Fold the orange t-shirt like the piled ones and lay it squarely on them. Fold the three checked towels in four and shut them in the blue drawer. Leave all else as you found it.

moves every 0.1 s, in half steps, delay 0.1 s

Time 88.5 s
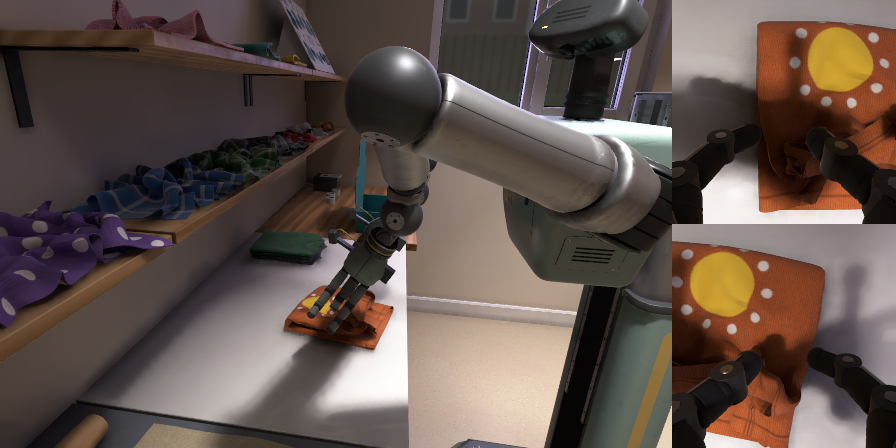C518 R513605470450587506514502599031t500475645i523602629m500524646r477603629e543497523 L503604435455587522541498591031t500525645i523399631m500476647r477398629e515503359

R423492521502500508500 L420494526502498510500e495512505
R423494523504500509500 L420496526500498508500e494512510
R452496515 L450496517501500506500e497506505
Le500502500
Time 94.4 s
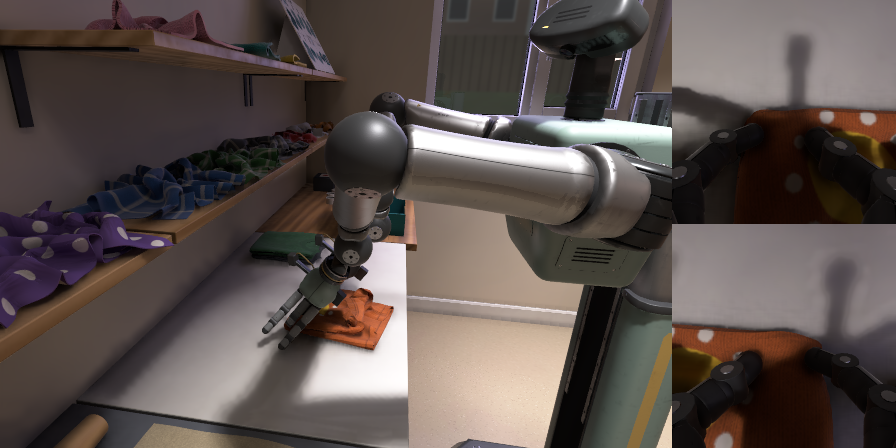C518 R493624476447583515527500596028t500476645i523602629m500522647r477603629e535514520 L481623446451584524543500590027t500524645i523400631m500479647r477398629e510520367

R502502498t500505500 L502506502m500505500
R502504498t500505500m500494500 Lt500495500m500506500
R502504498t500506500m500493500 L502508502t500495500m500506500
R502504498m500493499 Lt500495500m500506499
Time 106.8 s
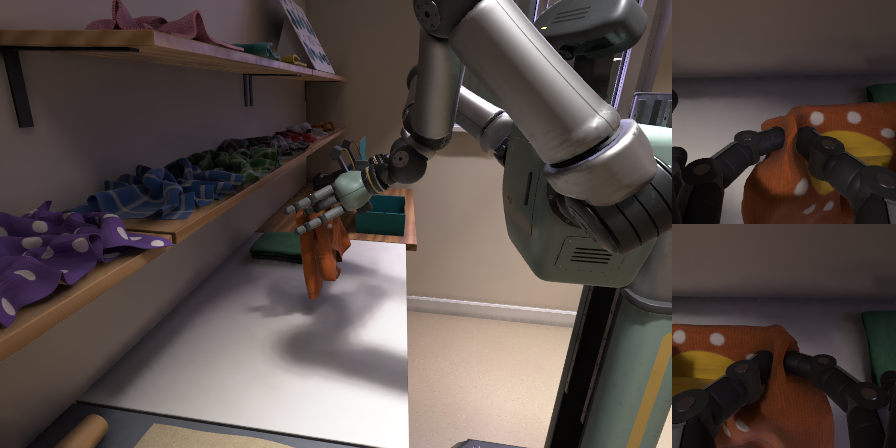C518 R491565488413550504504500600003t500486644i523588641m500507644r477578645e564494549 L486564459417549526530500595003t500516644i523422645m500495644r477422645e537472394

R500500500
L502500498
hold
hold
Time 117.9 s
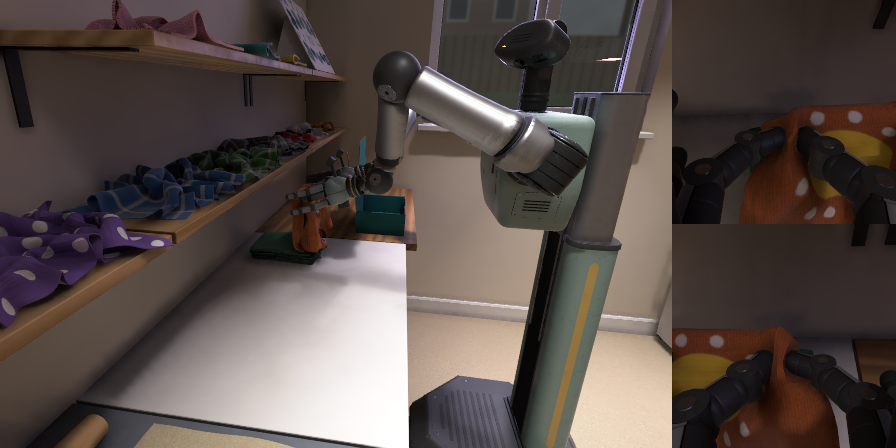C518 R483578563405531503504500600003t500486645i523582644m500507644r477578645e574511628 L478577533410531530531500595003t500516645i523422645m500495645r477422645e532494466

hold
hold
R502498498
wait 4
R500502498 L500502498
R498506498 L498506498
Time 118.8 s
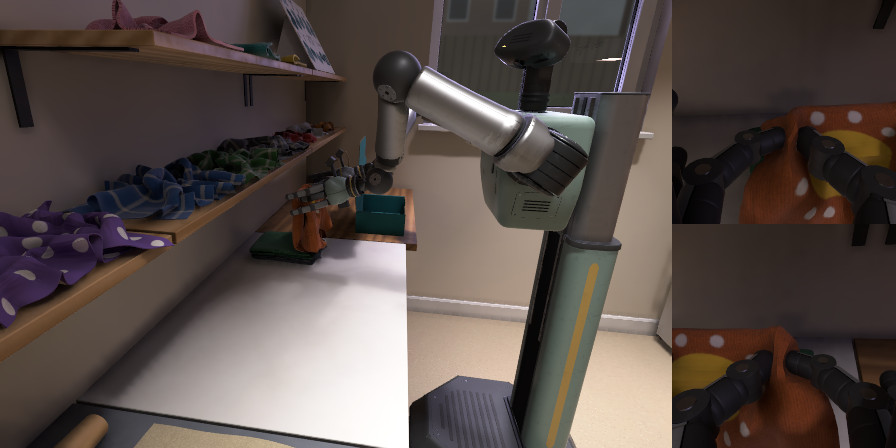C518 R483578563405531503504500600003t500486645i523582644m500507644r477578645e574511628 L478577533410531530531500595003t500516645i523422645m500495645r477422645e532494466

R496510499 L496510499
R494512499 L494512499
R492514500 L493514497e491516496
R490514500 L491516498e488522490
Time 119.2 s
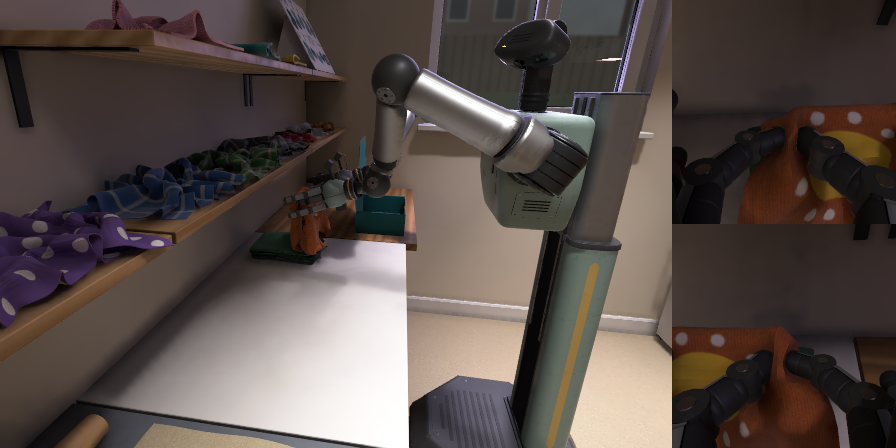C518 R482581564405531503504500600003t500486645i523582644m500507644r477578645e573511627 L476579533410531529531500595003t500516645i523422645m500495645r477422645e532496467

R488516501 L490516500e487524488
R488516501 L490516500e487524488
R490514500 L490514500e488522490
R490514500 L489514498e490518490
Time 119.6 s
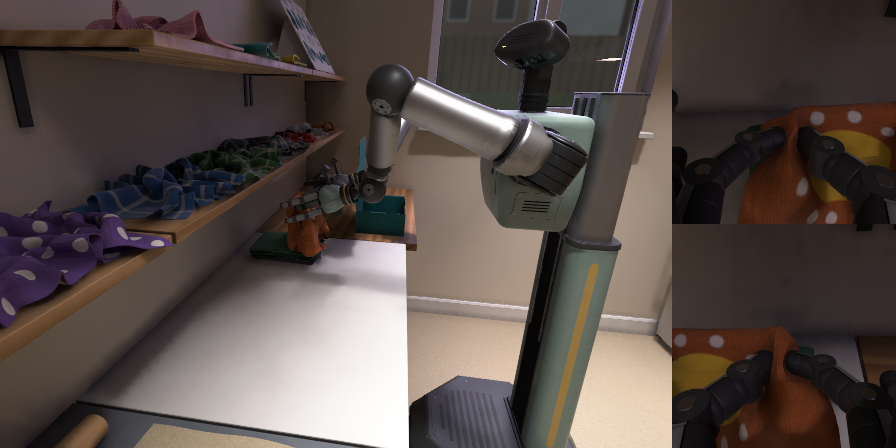C518 R479585564405531503504500600003t500486645i523582644m500507644r477578645e570512624 L473583534410531529531500595003t500516645i523422645m500495645r477422645e529501464

R488514501502500498500 L487514499500500498500e492516492
R486516501 L486514501e494514491
R486514501499500496500 L488514501499500496500e494512491
R486512501499500496500 L487512499e494512491
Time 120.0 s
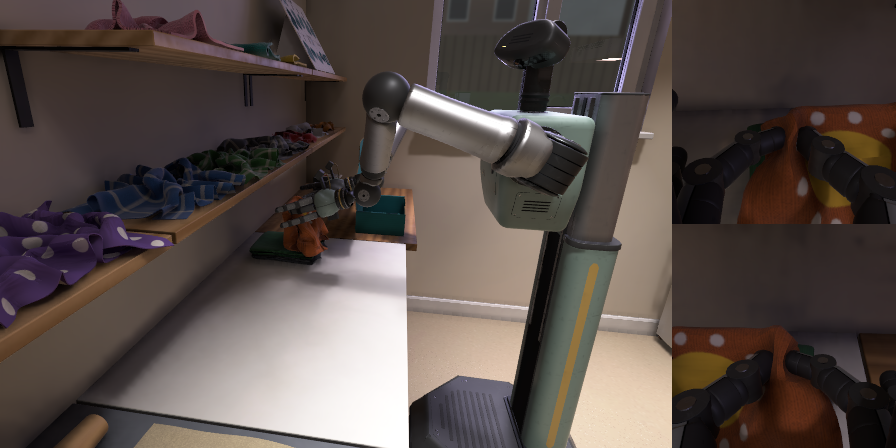C518 R475589565405532503504500600003t500486645i523582644m500507644r477578645e568513623 L470587534410532529531500595003t500516645i523422645m500495645r477422645e527505462

R486510501 L486510501500500498500e494512491
R486512501502500498500 L486514501499500496500e494514491
R486512501501500496500 L485514499499500496500e494514491
R486512501499500496500 L485512499e494514493
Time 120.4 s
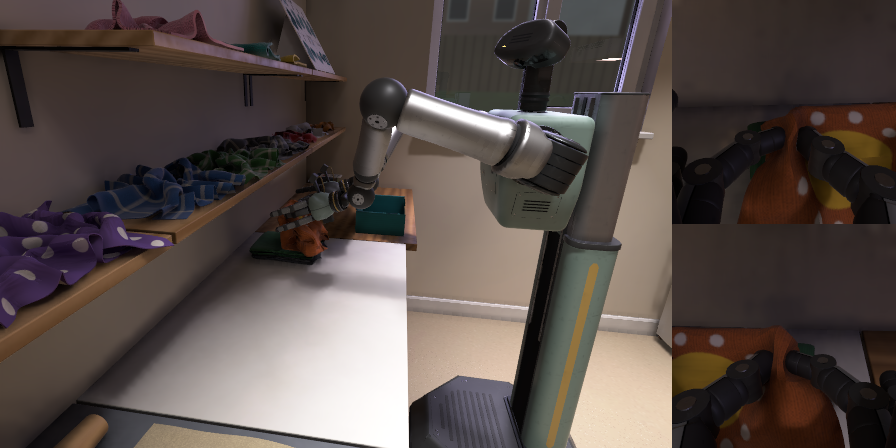C518 R472592565406535504504500600003t500486645i523582644m500507644r477578645e566515622 L466590535411535529531500595003t500516645i523422645m500495645r477422645e526507460

R486512501499500496500 L486510501500500498500e494516493
R486512501e494522499 L486512501499500496500e494518493
R486512501501500496500e497528503 L485512499499500494500e492518493
R486512503501500494500e497524503 L486512501499500494500e494516493
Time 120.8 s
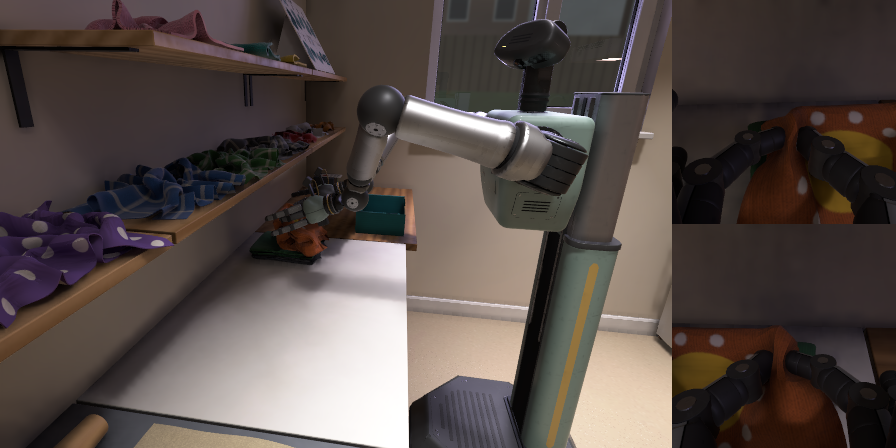C518 R468595566407537503504500600003t500486645i523582644m500507644r477578645e565518621 L463593535412537529531500595003t500516645i523422645m500495645r477422645e524511458

R484512503499500494500e496518499 L486514501497500495500e494518493
R486514501498500492500 L485512499497500495500e494518493
R486512501500500492500 L485512499498500492500
R485510499501500494500 L486514501498500492500
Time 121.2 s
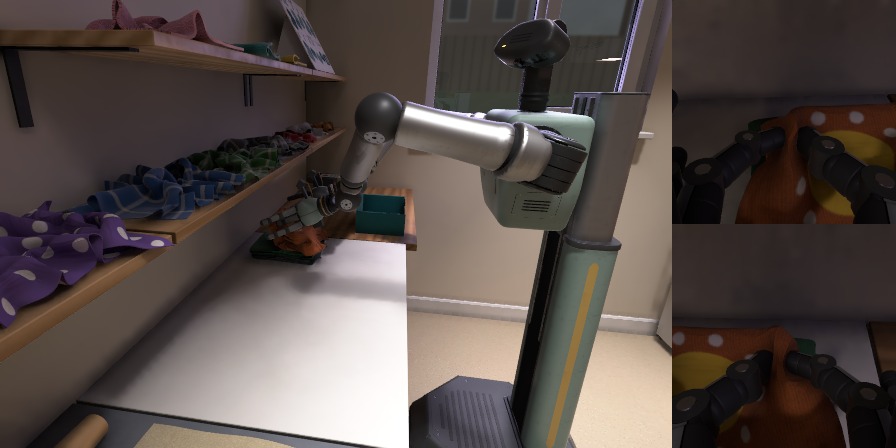C518 R465598566409542503504500600003t500486645i523582644m500507644r477578645e564522621 L459597536414542528531500595003t500516645i523422645m500495645r477422645e523514456

R486512501501500494500 L486512501497500495500e498514500
R486512501500500492500 L486512501497500495500e497520495
R486510501500500492500 L487512499499500494500e494522493
R488508501501500494500 L490510500499500494500e495522495
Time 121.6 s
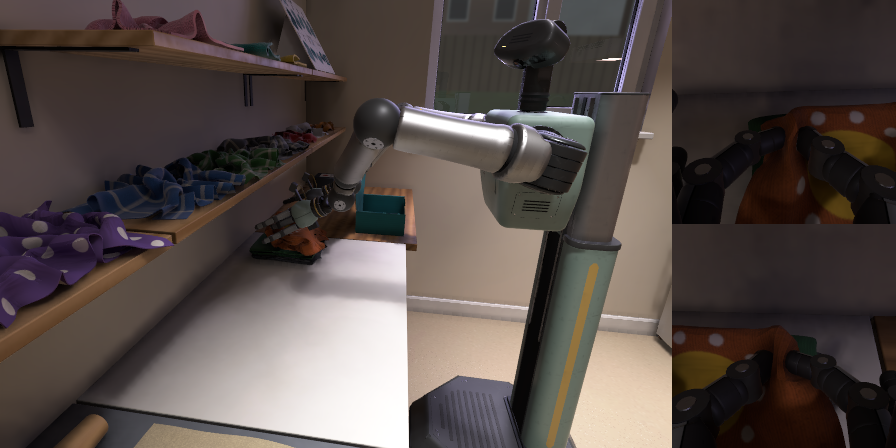C518 R461602567412547503504500600003t500486645i523582644m500507644r477578645e563523619 L456600537416547527531500595003t500516645i523422645m500495645r477422645e523517456

R492506500499500496500 L492506500499500496500
R496506499 L496506499499500496500
R498502500 L498500498
hold
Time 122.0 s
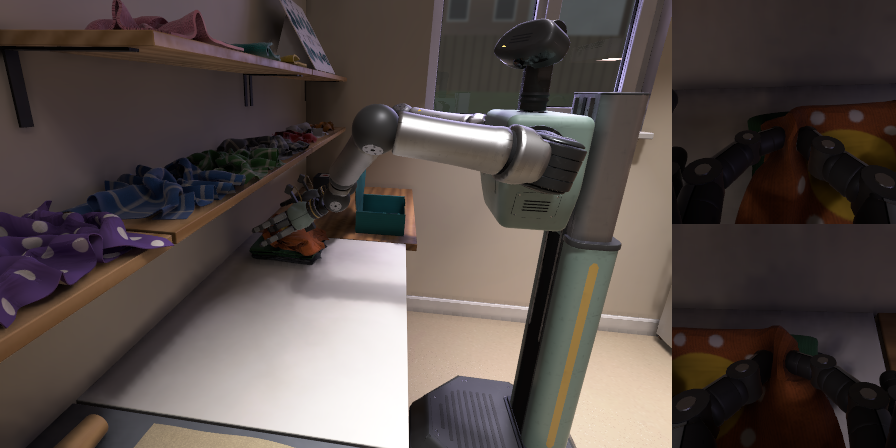C518 R459603567413550503504500600003t500486645i523582644m500507644r477578645e561524618 L454602537418550527531500595003t500516645i523422645m500495645r477422645e522520455

hold
L502498498
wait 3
R502496500
hold
hold
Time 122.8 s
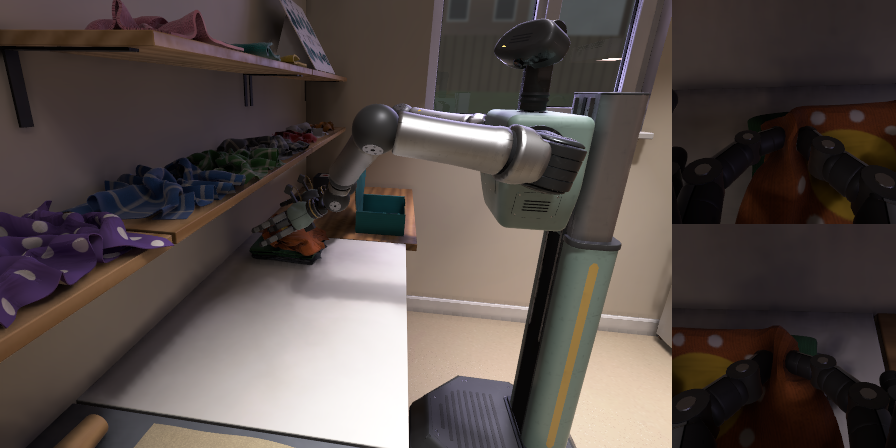C518 R459603567413550503504500600003t500486645i523583644m500507644r477578645e561524618 L454602537418550527531500595003t500516645i523422645m500495645r477422645e522520455

R502498500
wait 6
R500500500502500498500 L500500498
R498502500 L496502499500500498500
R494504499499500496500 L494504499499500496500
R492506500499500494500 L490504500497500495500
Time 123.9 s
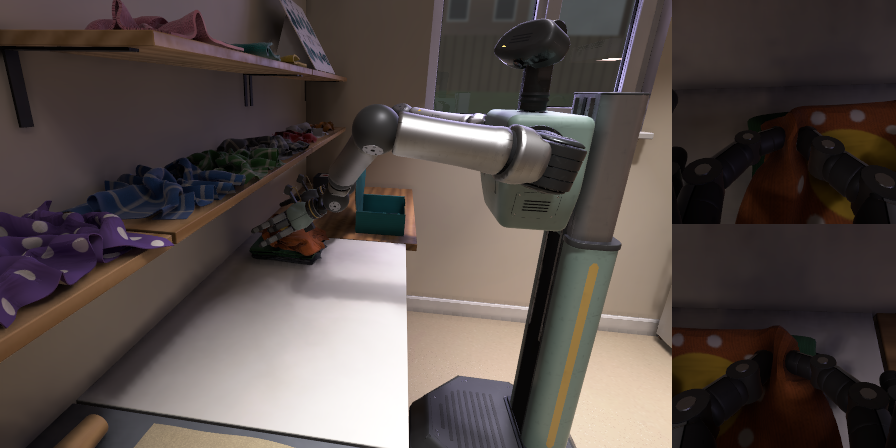C518 R458604567414550503504500600003t500486645i523583644m500507644r477578645e561524618 L453603537418550527531500595003t500516645i523422645m500495645r477422645e522520455

R490506500501500494500 L490506500497500495500
R490506502501500494500 L490506500499500494500
R490506500499500494500 L490508500499500494500
R490506500501500494500 L488508501499500494500
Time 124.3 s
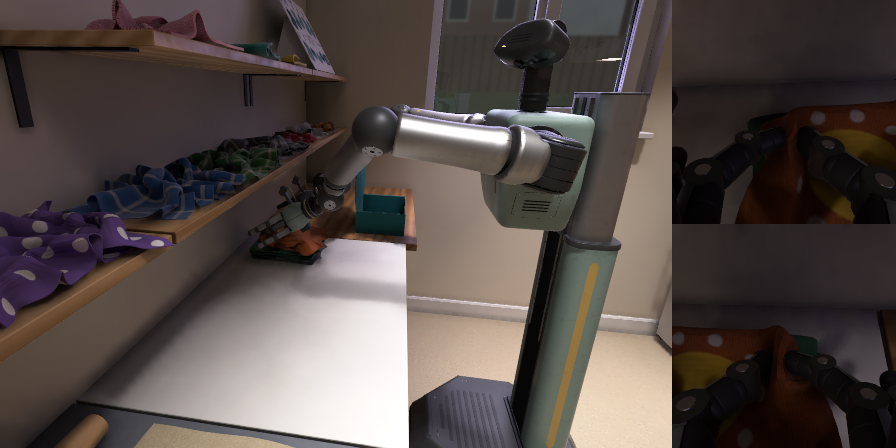C518 R456606568416554503504500600003t500486645i523582644m500507644r477578645e560524616 L451604537420554526531500595003t500516645i523422645m500495645r477422645e522521456

R490508500501500494500 L490508500497500495500
R490508500501500494500 L490508500497500495500
R490508502501500494500 L490510500499500494500
R490508502499500494500 L489508498499500494500
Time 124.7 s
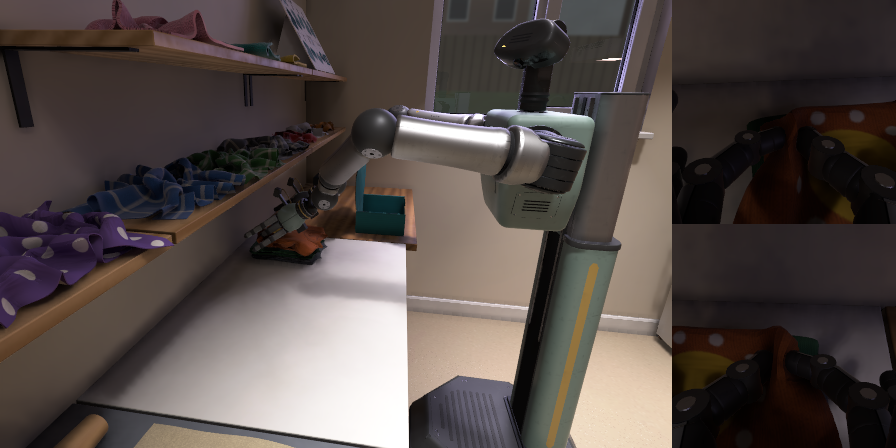C518 R453608568419559503504500600003t500486645i523582644m500507644r477578645e558525614 L448607538423558525531500595003t500516645i523422645m500495645r477422645e522522458

R490510500499500494500 L492508500499498494500
R490508500500502492500 L492508500496498493500
R490508500500502492500 L492510500496498491500
R490508500500502490500 L492508500496498491500
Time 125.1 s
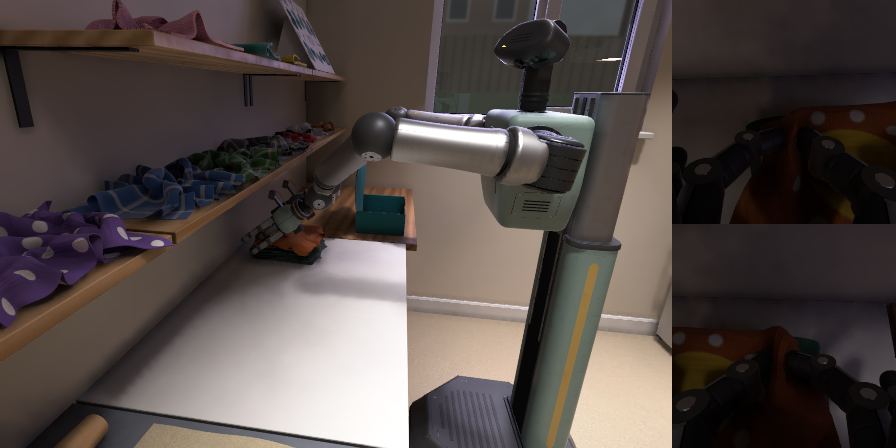C518 R451610568422563503504500600003t500486645i523583644m500507644r477578645e556526611 L446609538426563524530500595003t500516645i523422645m500495645r477422645e522524460

R490508500500504490500 L494508499498496492500
R492506500500504492500 L494508499498496492500
R494506499501502494500 L496508499
R496504501 L498504498497500497500t500481491m500523486
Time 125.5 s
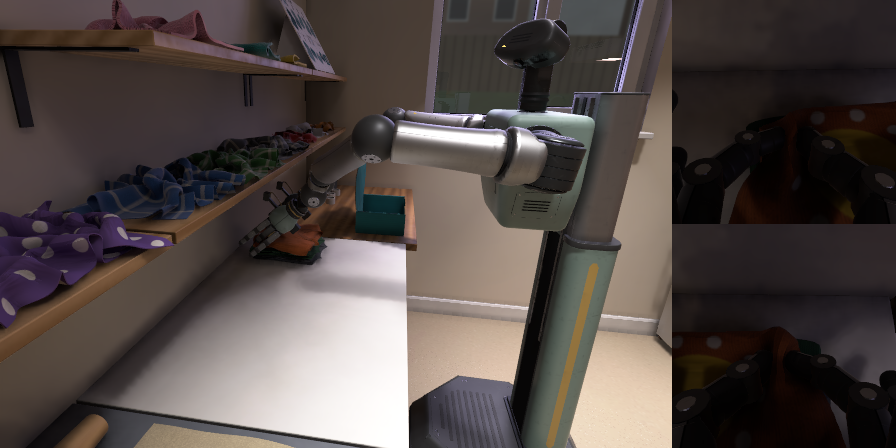C518 R449613568427568505506500600003t500486645i523582644m500507644r477578645e554527607 L444611538430568521528500596003t500516645i523422645m500495645r477422645e522525463

R498502500500500498500t500517492m500479489 L499504496t500478490m500528483
Rt500520490m500475485 Lt500475487m500531479
Rt500523488m500471481 L499502496500498500500t500473485m500535475
Rt500526486m500467478 Lt500470482m500538470
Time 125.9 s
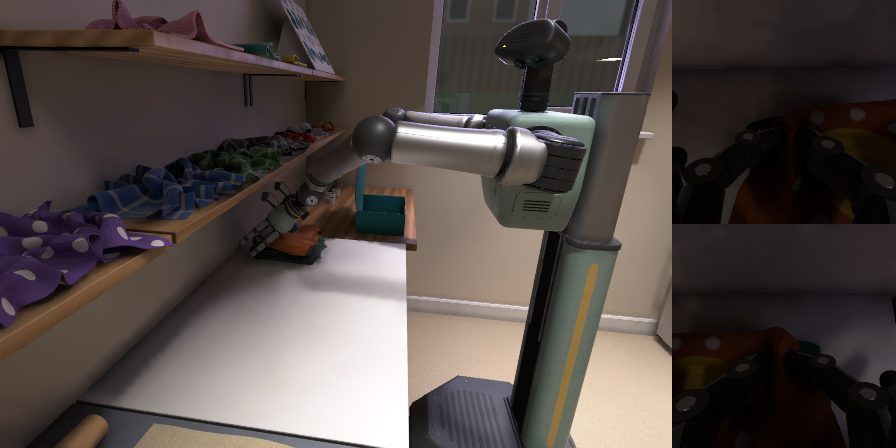C518 R448613569428569505507500600003t500486645i523583644m500506644r477578645e553527606 L444611538431569520528500596002t500515644i523422645m500495644r477422645e522526463

Rt500529483m500463473 Lt500469481m500539468
Rt500531481m500460469
Lt500469482
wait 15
Rm500461470 Lt500470482m500539469
Rt500523487i500504497m500470480r500506497 Lt500477488i500494497m500530479r500495497
Rt500505496i500511493m500493495r500514492 Lt500494496i500486492m500506495r500486492
Rt500490500i500519487m500514502r500520488 Lt500508501i500482489m500484502r500482489
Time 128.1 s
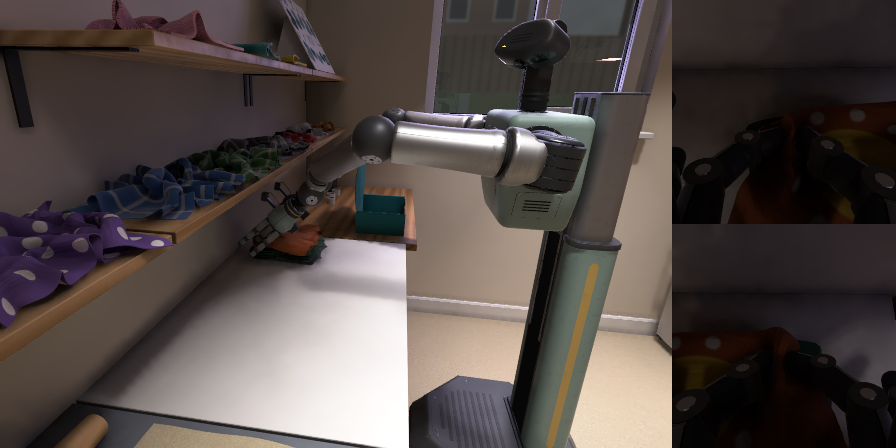C518 R448613569428569505507500600003t500486644i523584642m500506644r477581644e553527606 L443611538431569520527500596002t500515644i523419644m500495644r477419644e522526464

Rt500488501m500519503r500517489 Lt500511501i500484489m500480503r500484489
Rt500488501m500520503r500511491 Lt500511501i500489492m500479503r500488491
Rt500490501i500503497m500511501r500506495 Lt500510501i500492494m500484502r500492494
Rt500494500i500503497m500502500 Lm500489501
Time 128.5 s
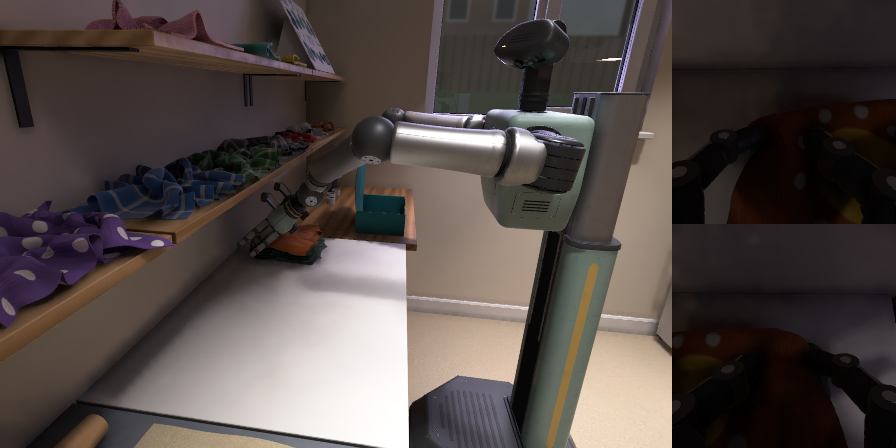C518 R448613569428569505507500600032t500475645i523600631m500525647r477600632e553527606 L443612538431569520527500596030t500524644i523401632m500476647r477400631e522526464

Rr500502498 Lt500506501m500499500
Rt500502500i500502498m500495499 Lt500498499m500507498
R503496495t500509498i500500499m500488496r500497502 Lt500489497i500503502m500519495r500503502
Rt500515496i500497503m500481493r500496503 L504498501t500481494i500506505m500529490r500505505
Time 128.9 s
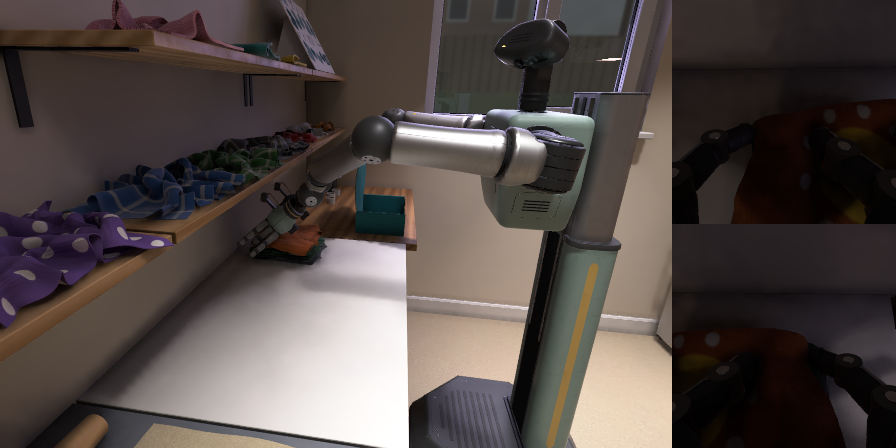C518 R448613569428569504507500600032t500474645i523599632m500523646r477600632e553527607 L443612538431569520527500596033t500526644i523398629m500475646r477398630e522526463

Ri500495504m500485495r500495504 L504498499500500500500t500481494i500506505m500526490r500508506
Rt500506499i500494504m500495500r500495503 L502496498t500488497i500506505m500512496r500507506
R502496500i500495504m500501502r500497502 Lt500496500i500506505m500499502r500507505
Rt500501501i500495503m500503502 L501498496t500501502i500507505m500493504r500507504
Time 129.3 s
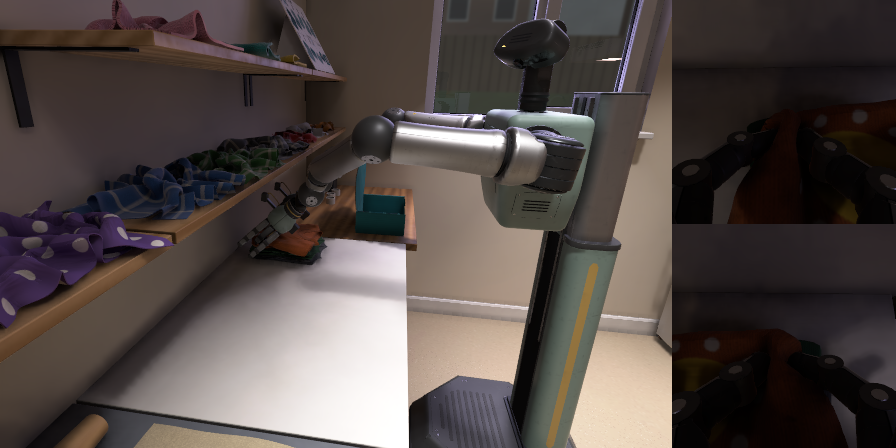C518 R448613569428569504507500600010t500483643i523592638m500510643r477590639e553527607 L443612538431569520528500596006t500515642i523405635m500492641r477407637e522526463

R502498502m500503502r500503498 L501498496t500500501i500504503r500504502
R502498502t500500501i500500499m500503502r500506496 Li500500499m500497502
Ri500501499r500508495 L502498498t500498500
Ri500503498m500502501r500507495 Lt500499500r500498499
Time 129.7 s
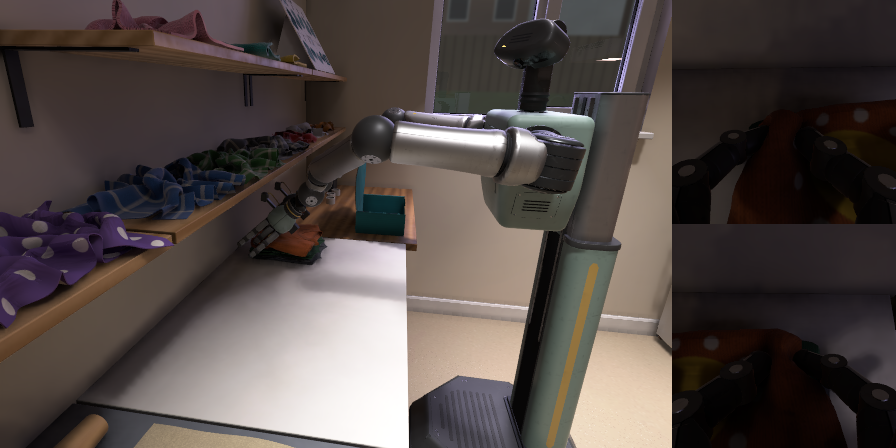C518 R448613569428569505507500600014t500482644i523589639m500514645r477591639e553527607 L443612538431569520528500596013t500517644i523409638m500486645r477412640e522526463

Ri500504497r500506495 Li500499500m500499500r500496498
Ri500505497r500505496 Li500498499r500495497
Ri500505496r500504496 Li500498498r500495497
Ri500504497m500501500r500505496 Li500497497m500499501r500496497
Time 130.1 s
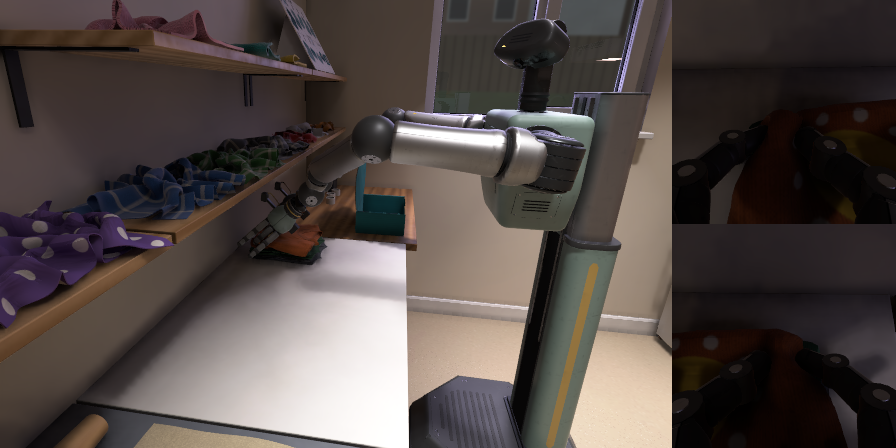C518 R448613569428569505507500600016t500482644i523594636m500515646r477595635e553527607 L443612538431569520528500596014t500516644i523407637m500485645r477408637e522526463

Ri500503497 Li500496497m500499501r500496497
Ri500503498 Li500496497r500496496
L502498500i500497498r500494495
Ri500502499r500502498
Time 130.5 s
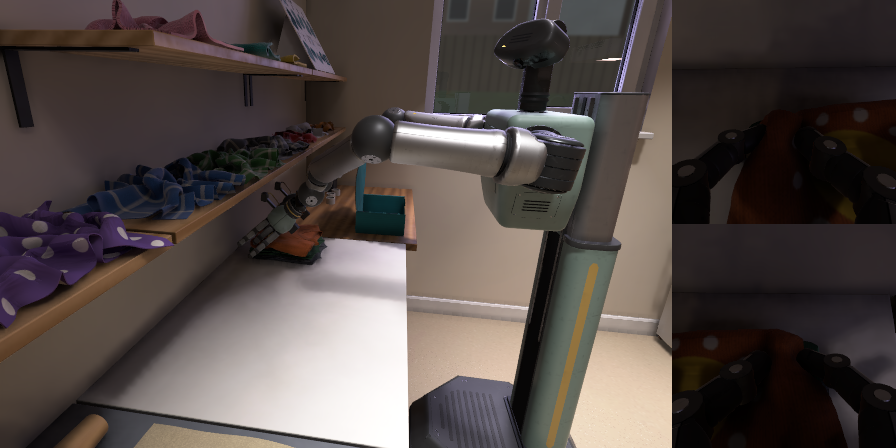C518 R448613569428569505507500600017t500482644i523598633m500516646r477599632e553527607 L443612538431569520528500596015t500516644i523403633m500484646r477405635e522526463

Lt500500501
Li500499499
Rt500500501i500501499
Lt500499500
hold
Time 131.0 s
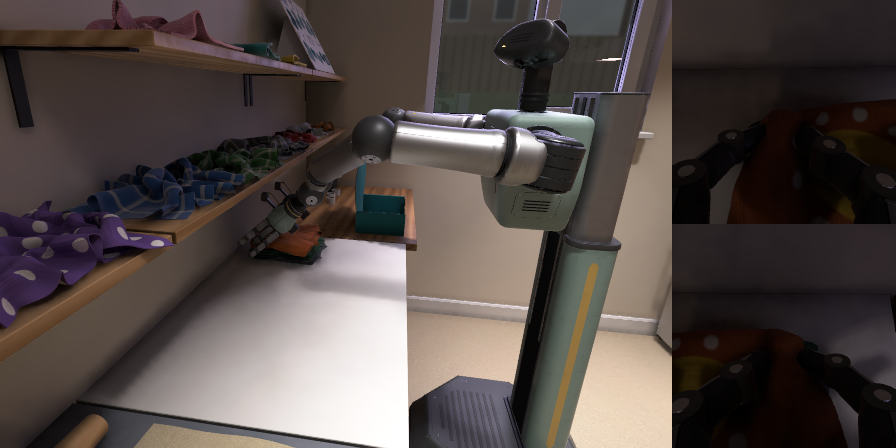C518 R448613569428569505507500600017t500482645i523599632m500516646r477598633e553527607 L443611538431569520528500596015t500517645i523401632m500484646r477402633e522526463

R502496500 L502496498
R504492499501500504500 L502492498500500502500
R504486499501500506500 L503488497501500506500r500497498
R506482499502500508500 L505484497502500508500
R510478498502500510500 L505478497504500509500
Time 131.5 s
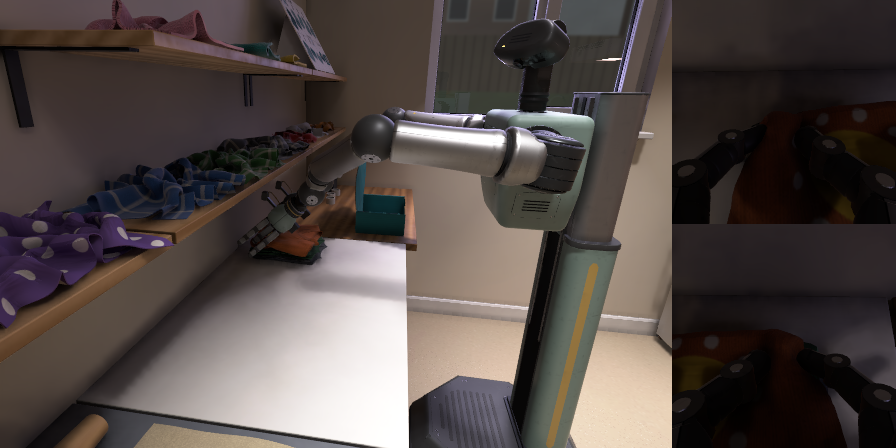C518 R448612569427568505507500600017t500482645i523599633m500516646r477598633e554526608 L443610538430568520528500596015t500517645i523401632m500484646r477401632e522525462

R512478499501500512500 L509476496505500511500r500500499
R514476499501500512500 L513476495505500511500
R516478500500500510500 L513478493503500512500
R522478497500500510500t500498500i500504496m500501501r500504496 L517478492502500510500r500499500
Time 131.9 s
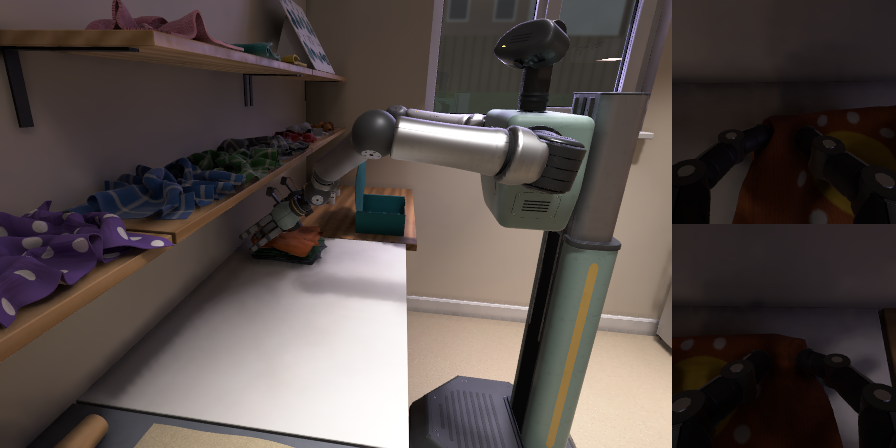C518 R450607569421562505507500600017t500482645i523599633m500516646r477598633e556525611 L445606537425562522528500596015t500516645i523401632m500484646r477401631e522522459

R531478499502500508500t500495500m500505501 L526478490504500507500t500504500i500497497m500498500r500497498
R540478497501500506500t500493500m500507501 L538478486503502505500t500508500m500494500
R551480497501498506500i500502498m500506500 L547478481501502506500t500509500m500493500
R557480498499498506500 L553478480r500498498
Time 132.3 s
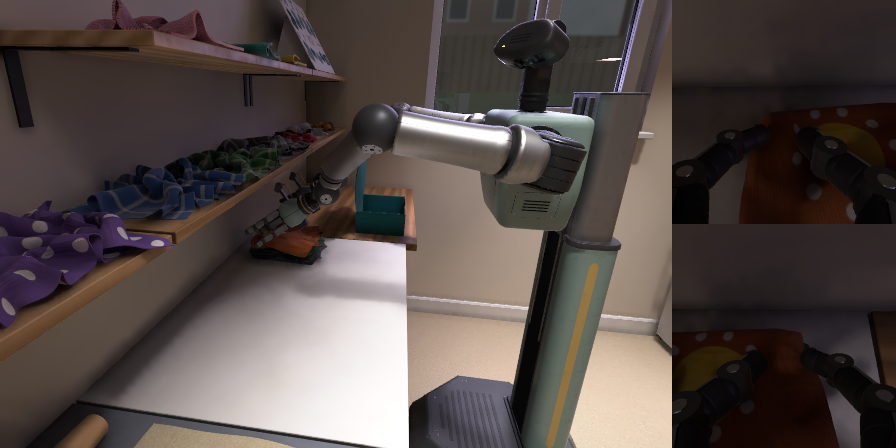C518 R456603569418557506507500600025t500478645i523599632m500520647r477598633e560522616 L450601535421557523528500596020t500519645i523399630m500482646r477399630e522519455

R557480500r500504496 L557480479501500504500r500496497
R558480502501498504500 L554480476501502506500
R554478504501496504500i500503498 L550480475501504504500r500498498
R553480509500496502500 L545478472500504502500
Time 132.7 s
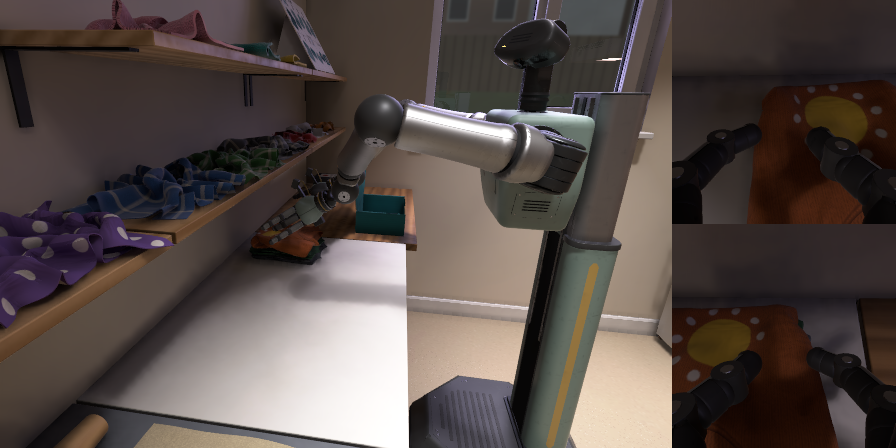C518 R469598569416554504505500600031t500475645i523598633m500524647r477598633e567520623 L462597531419553525529500596031t500525645i523398629m500477646r477398629e523515449

R554480515500496500500i500504496r500504496e539482530 L544478466500504500500
R554478521500494500500i500503497e547486535 L542478460500506500500
R555476525500494500500 L541478454502506500500
R554478529500494500500 L541480452500506500500
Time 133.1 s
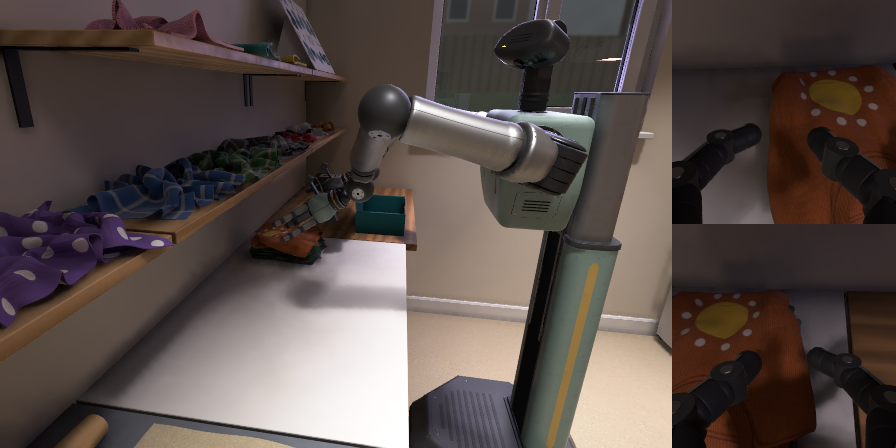C518 R480594573415553501502500600031t500475645i523601630m500524647r477597634e576517631 L471593524420553528533500594031t500526645i523398629m500476646r477397629e524510440

R550480530502494500500r500504496e567518545 L537480453500506500500
R542482525e564526539 L530482459
R531488520500496500500e549516526 L521486467500502500500
R519492512 L511492477
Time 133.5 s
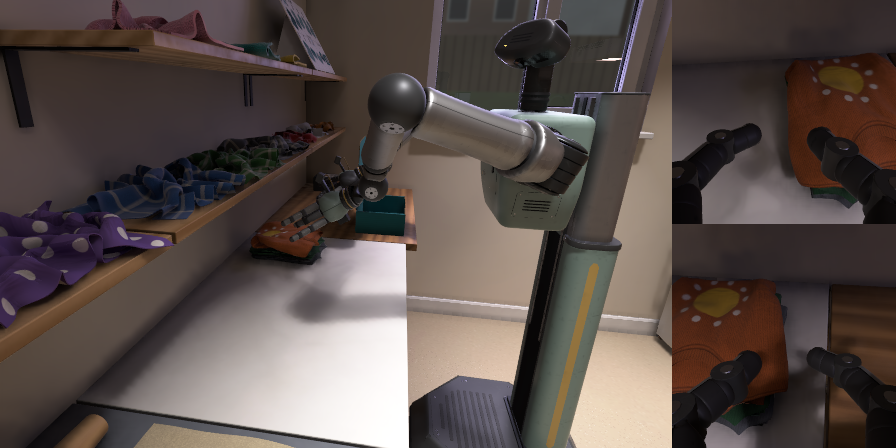C518 R491590579415553498498500600031t500475645i523602629m500524647r477597634e591520641 L479589514421552531537500593031t500526645i523398629m500476646r477397629e527506428

R509494504r500504497 L506496489
hold
hold
R502498500r500504496
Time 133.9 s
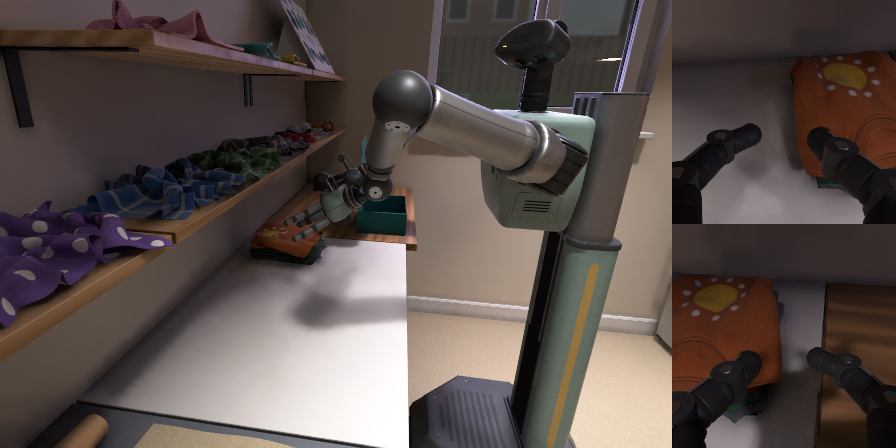C518 R493589581415553497497500600031t500475645i523602629m500524647r477598633e595520643 L481588511421553532537500593031t500526645i523398629m500476646r477397629e529506425

R502498500 Lt500506502i500503503m500494502r500504503
Rr500504497 Lt500522505i500512509m500478504r500512509
Rr500502498 Lt500538503i500521514m500466503r500521514
Rr500503497 Lt500542498i500524514m500458498r500523514
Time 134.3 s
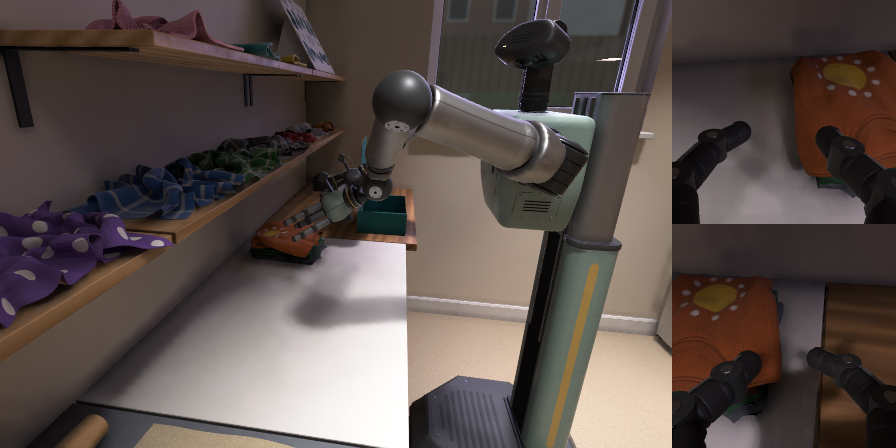C518 R493589581415553497497500600031t500475645i523602629m500524647r477601631e595520643 L481588511421553532537500593056t500537649i523405634m500463650r477405635e529506425

Lr500518509
Li500510505m500483496
Lt500509497
hold
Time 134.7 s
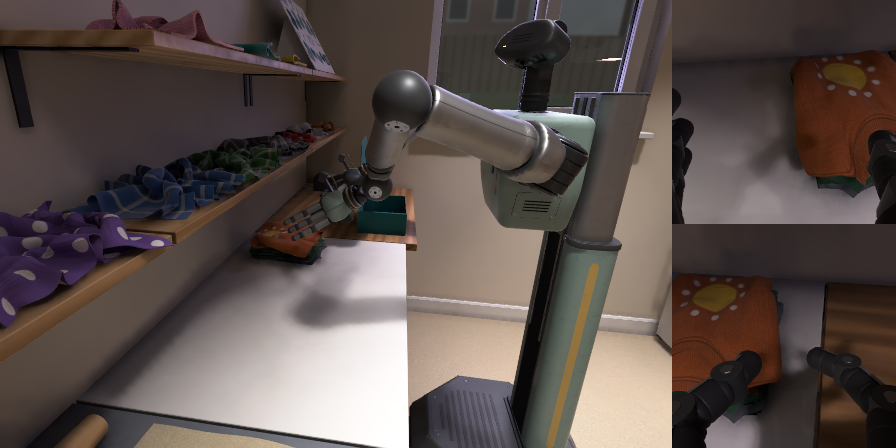C518 R493589581415553497497500600031t500475645i523602629m500524647r477602629e595520643 L481588511421553532537500593126t500571646i523425646m500428647r477425646e529506425

Rt500499500
Rt500493502i500497503m500506502r500497503
Rt500478505i500489509m500521504r500488509
Rt500462503i500479514m500538502r500478514
